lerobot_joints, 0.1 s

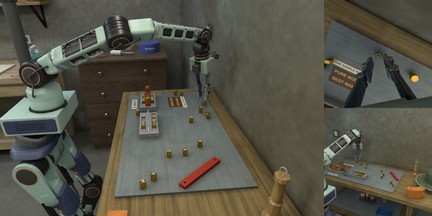R joints 14 63 51 53 -43 72 -16, 712 104 73, 10 9 -99, 66 -75 0, 28. Torso joints 416. Base. Camera 460 -930 517, 5 90 -44, 100 -7 -3
{"j1.pos": 13.7, "j2.pos": 63.5, "j3.pos": 51.2, "j4.pos": 53.4, "j5.pos": -42.8, "j6.pos": 71.7, "j7.pos": -15.9, "grip.pos": 20, "t1.pos": 415.8, "forward.pos": 0.0, "left.pos": 0.0, "turn_left.pos": 0.0}

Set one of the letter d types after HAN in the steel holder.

{"j1.pos": 13.8, "j2.pos": 64.0, "j3.pos": 50.7, "j4.pos": 54.0, "j5.pos": -42.9, "j6.pos": 70.6, "j7.pos": -15.3, "grip.pos": 20, "t1.pos": 415.7, "forward.pos": 0.0, "left.pos": -0.1, "turn_left.pos": 0.0}
